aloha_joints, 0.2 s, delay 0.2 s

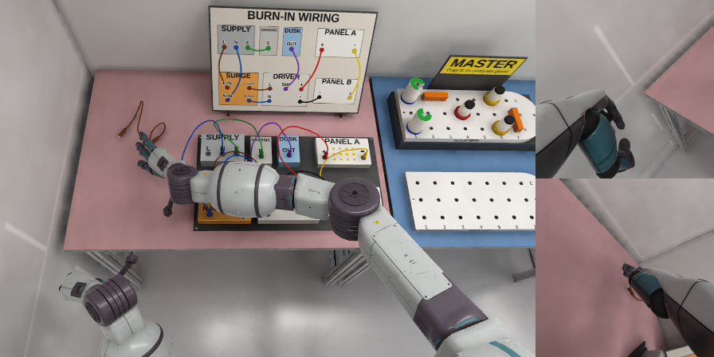R joints 79 -3 -94 59 20 -55 43, 835 244 16, 39 -30 -87, 78 61 14, 35, tips 72 128 91, 37 177 120, 6 190 125. L joints 10 16 21 126 -10 -103 38, 480 511 75, -1 1 -100, -49 -87 0, 10, tips 25 -36 133, 26 -80 135, 9 -54 93. Torso joints 552. Base. Camera 216 198 1201, 38 -18 -91, -28 -96 7
[0.183, 0.272, 0.359, 2.199, -0.180, -1.798, 0.663, 0.08, 0.025, -0.036, 0.133, 0.026, -0.080, 0.135, 0.009, -0.054, 0.093, 1.378, -0.054, -1.649, 1.031, 0.341, -0.952, 0.749, 0.29, 0.072, 0.128, 0.091, 0.037, 0.177, 0.120, 0.006, 0.190, 0.125, 0.552, 0.000, 0.000, 0.000]

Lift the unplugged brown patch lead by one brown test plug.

[0.183, 0.272, 0.360, 2.198, -0.178, -1.798, 0.663, 0.09, 0.025, -0.036, 0.133, 0.026, -0.080, 0.135, 0.009, -0.054, 0.093, 1.377, -0.057, -1.650, 1.025, 0.343, -0.949, 0.743, 0.29, 0.072, 0.128, 0.091, 0.038, 0.178, 0.119, 0.007, 0.190, 0.126, 0.552, 0.000, 0.000, 0.000]
